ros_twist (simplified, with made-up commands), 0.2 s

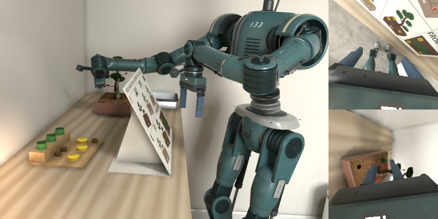R 564 -495 1015, -20 -83 -53, -4 -53 85, 38. L 360 59 1019, 0 0 -100, 0 -100 0, 110. Base. Camera 895 1039 1317, -39 -88 -26, -92 39 5

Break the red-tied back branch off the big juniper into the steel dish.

right_twist: {linear: {x: -0.014, y: -0.051, z: -0.022}, angular: {x: 0.00, y: 0.00, z: 0.00}}
right_gripper: {position: 0.038}
left_twist: {linear: {x: 0.000, y: 0.000, z: 0.000}, angular: {x: 0.00, y: 0.00, z: 0.00}}
left_gripper: {position: 0.110}
cmd_vel: {linear: {x: 0.000, y: 0.000}, angular: {z: 0.00}}
